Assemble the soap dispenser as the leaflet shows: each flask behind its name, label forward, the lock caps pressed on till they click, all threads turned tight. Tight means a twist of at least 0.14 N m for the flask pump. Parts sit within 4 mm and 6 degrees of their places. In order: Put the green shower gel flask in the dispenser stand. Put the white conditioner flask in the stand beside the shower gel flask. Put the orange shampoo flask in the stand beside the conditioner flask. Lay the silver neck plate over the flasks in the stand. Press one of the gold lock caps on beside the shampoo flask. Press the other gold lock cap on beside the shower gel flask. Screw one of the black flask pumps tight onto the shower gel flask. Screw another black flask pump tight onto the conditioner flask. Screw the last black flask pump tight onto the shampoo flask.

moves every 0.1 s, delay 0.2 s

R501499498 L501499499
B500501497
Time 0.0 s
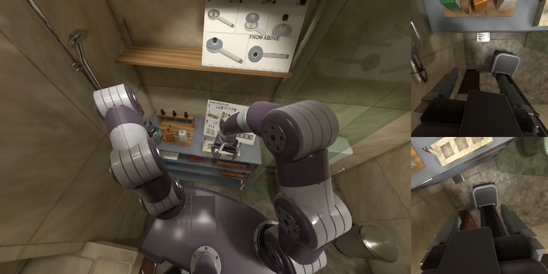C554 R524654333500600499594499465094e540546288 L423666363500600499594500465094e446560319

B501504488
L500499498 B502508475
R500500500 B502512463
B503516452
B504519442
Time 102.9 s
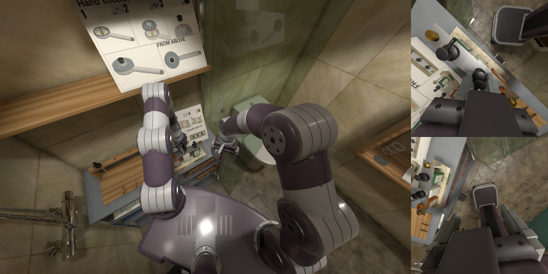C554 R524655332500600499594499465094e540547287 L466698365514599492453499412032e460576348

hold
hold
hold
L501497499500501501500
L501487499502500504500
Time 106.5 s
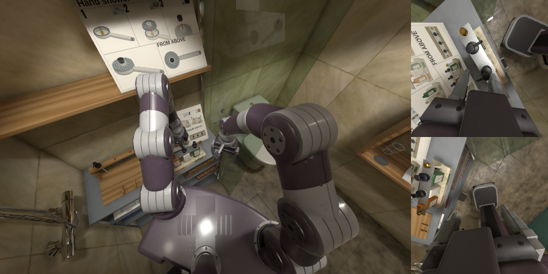C554 R524655332500600499594499465094e540547287 L468685370512599509489510401045e463563341

L495498512502456496500
L492498510502454496500
L490499505501453496500
L489499501500451496500
L490500497499451496500
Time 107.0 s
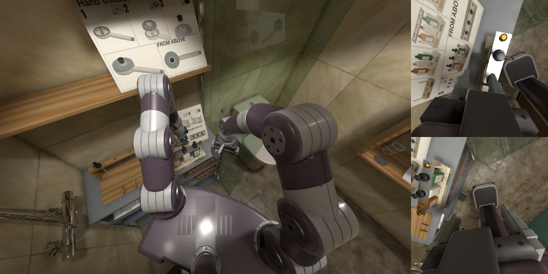C554 R524655332500600499594499465094e540547287 L465685377505598522567512427045e464564340

L491501493498451496500
L493501489497452496500
L496502486496454495500e502500503
Re500500500 L500502484495456495500e502502499
L504502483495458494500
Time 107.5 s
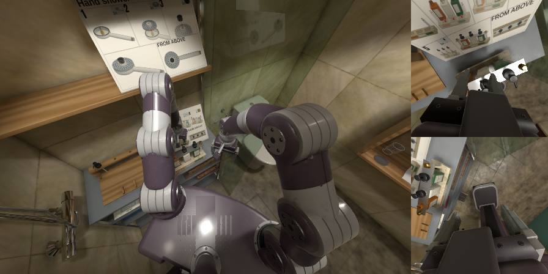C554 R524655332500600499594499465094e540547287 L460686375494598517600505508045e465564342

L507501484495462494500
L508501485496466495500
L509501487496470495500
L509501490496475496500
L508500492497480496500
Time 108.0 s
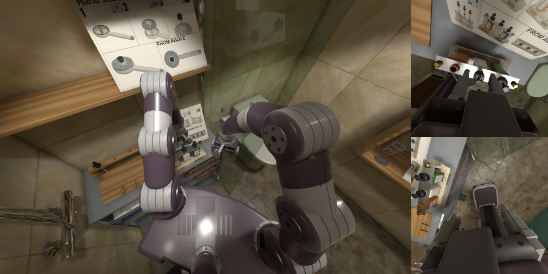C554 R524654333500600499594499465094e540547287 L462686368495600505575500566045e466563342

L507499494498485497500
L505499496499491498500
L503499497499496499500
L501499498
hold
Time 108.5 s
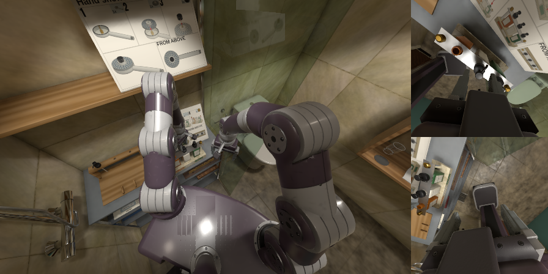C554 R524654332500600499594499465094e540547287 L466686365500600499548501588045e466563342

hold
L500500499
L501505499501500500500
L501511498
L501519498
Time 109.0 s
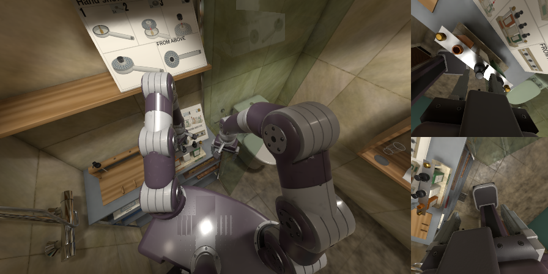C554 R524654332500600499594499465094e540547287 L466687365500600499548501588045e466564342

L501524499
L501521499
L501515498
L500507498
hold
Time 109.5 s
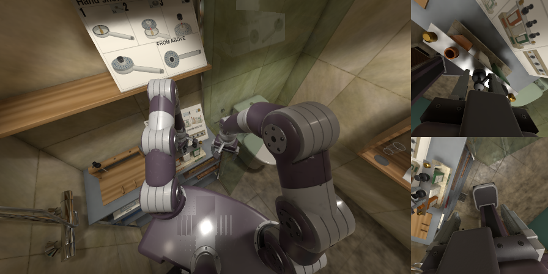C554 R524654332500600499594499465094e540547287 L466698364500600499548501588045e466573348

hold
L501499499501500500460
L501499499501500500460
L501499499500500500468
hold
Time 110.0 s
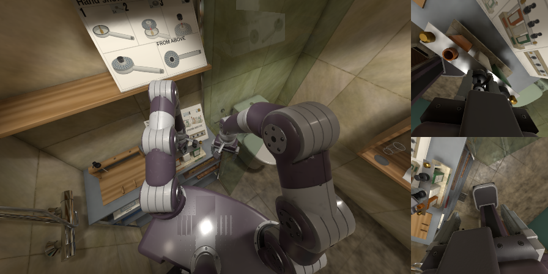C554 R524654332500600499594499465094e540547287 L466698364500600500548500588032e466574348

hold
hold
L501500499501517501500
L501500499501534501500
L501501499501548501500
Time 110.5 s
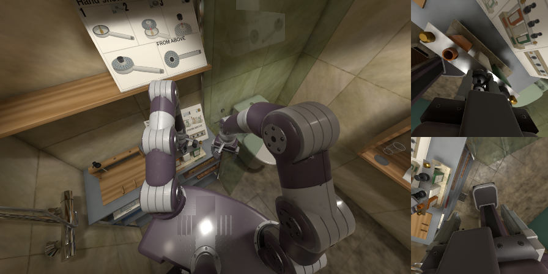C554 R524654332500600499594499465094e540547287 L466698365500600500550500587032e466574348

L501501499500555501500
L500501499500559500500
L500501499500559500500
L500501498500559500500
L501501498500560501500
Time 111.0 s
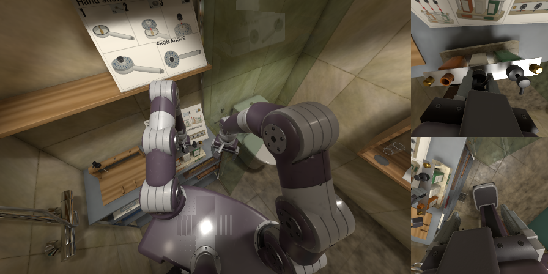C554 R524654333500600499594499465094e540547287 L466699365500600500599500511032e467574349

L500501498500560501500
L500501498500560500500
L500501498500559500500
L500501498500559500500
L500501498500560501500
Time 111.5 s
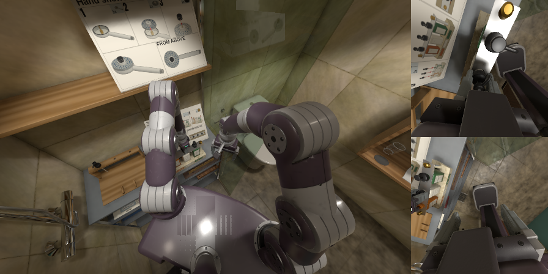C554 R524654333500600499594499465094e540547287 L466699365501600500547500412032e466574348

L500501498501560501500
L500501498500560500500
L499501498500559500500
L499501498500560500500
L500501499500558501500
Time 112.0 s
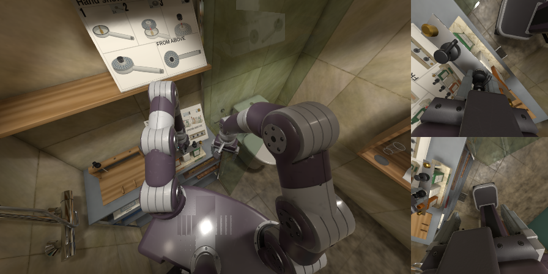C554 R524654333500600499594499465094e540547287 L466699365501600499444500417032e466574348

L500501499500549501500
L500500499501537500500
L499500498501521500500
hold
L500500499
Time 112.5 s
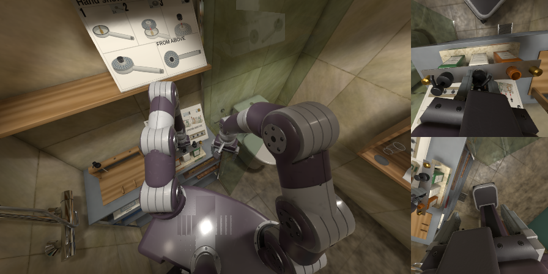C554 R524654333500600499594499465094e540547287 L466699365501600499402500478032e466574348

L500500499500500501500
hold
hold
L500500499500500500513
hold
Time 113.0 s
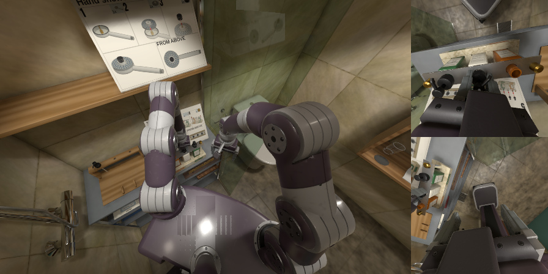C554 R524654333500600499594499465094e540547287 L466699365500600499402500481032e466574348

hold
hold
L501497498
L501484498501500501500
L501472499
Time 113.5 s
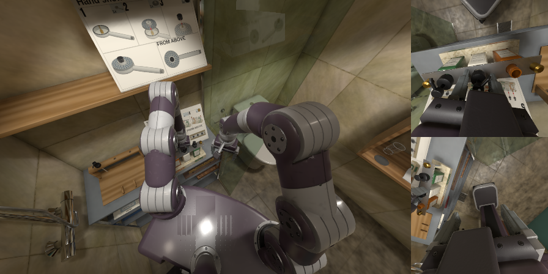C554 R524654332500600499594499465094e540547287 L466699365501600499402500481045e466574348

L501469499501496500500
L501474498501489500500
L500485499501477500500
L500495499500465499500
L500499499499454499500
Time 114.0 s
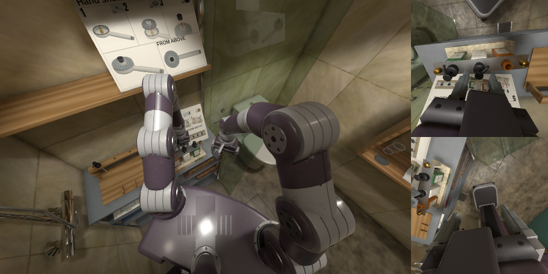C554 R524654332500600499594499465094e540547287 L466687365500600501405500470045e467565342

L501499499499446499500
L501499499500442499500
L501499498500442500500
L501499498500442500500
L501499499500442499500
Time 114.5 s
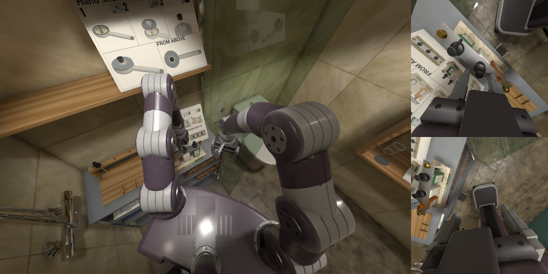C554 R524654332500600499594499465094e540547287 L466687365500600501476501403045e466564341

L500499499500441499500
L500499499500441499500
L501499499500442499500
Re500501500 L501499499500442499500e500499504
L501499498500441499500
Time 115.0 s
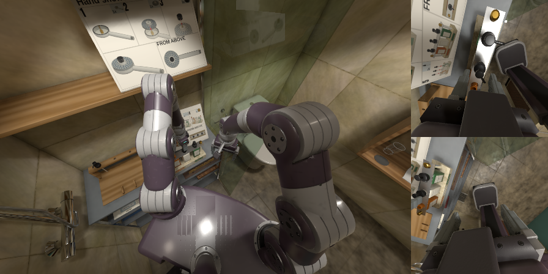C554 R524654332500600499594499465094e540547287 L466687365500600501566500425045e466564341

L500499498500441499500
L500499498500442499500
L501499499500442499500
L501499499500442499500
L501499499499441499500
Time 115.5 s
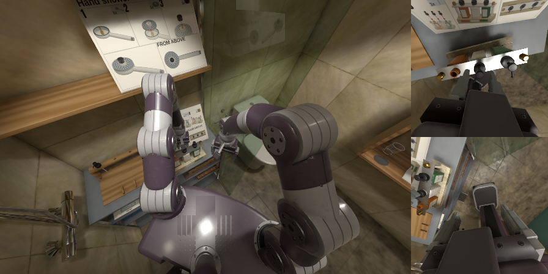C554 R524655332500600499594499465094e540547287 L466688365500600501597500523045e466564342

L501499498500441499500
L500499498500442499500
L500498499500442499500
L501498499500442499500
L501499499500442500500
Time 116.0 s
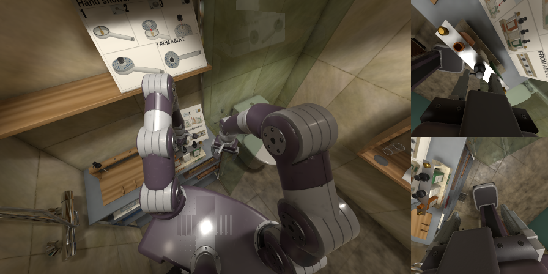C554 R524655332500600499594499465094e540547287 L466687365500600500516500599045e466564342

L501499499500441500500
L501499499500441499500
L501499498500443499500
L500502498500450500500
L500507498500458500500
